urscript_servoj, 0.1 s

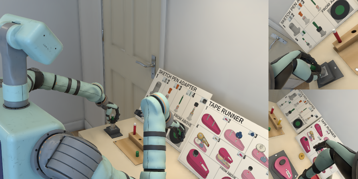R joints 43 13 -12 116 72 -151 91, 499 -133 225, 0 0 -100, 100 0 0, 81, tips 13 -10 103, 18 89 104, 3 90 105. L joints 66 62 -78 70 76 -42 50, 624 366 72, -1 1 -100, -100 -3 1, 22, tips 13 -23 104, 20 -58 105, 5 -58 105. Torso joints 280. Camera -273 -811 851, 61 69 -38, 75 -66 0
servoj([0.7590, 0.2215, -0.2153, 2.0214, 1.2502, -2.6401, 1.5816]) # right
rq_move(0) # right
set_thumb([0.013, -0.010, 0.103]) # right
set_index([0.018, 0.089, 0.104]) # right
set_middle([0.003, 0.090, 0.105]) # right
servoj([1.1489, 1.0760, -1.3572, 1.2248, 1.3315, -0.7396, 0.8766]) # left
rq_move(184) # left
set_thumb([0.013, -0.023, 0.104]) # left
set_index([0.020, -0.058, 0.105]) # left
set_middle([0.005, -0.058, 0.105]) # left
set_torso([0.280])

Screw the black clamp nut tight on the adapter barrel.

servoj([0.7597, 0.2205, -0.2153, 2.0216, 1.2510, -2.6425, 1.5832]) # right
servoj([1.0885, 1.0532, -1.2411, 1.0850, 1.7978, -0.6941, 0.0440]) # left
rq_move(231) # left
set_thumb([0.014, -0.038, 0.099]) # left
set_index([0.019, -0.049, 0.103]) # left
set_middle([0.005, -0.050, 0.102]) # left
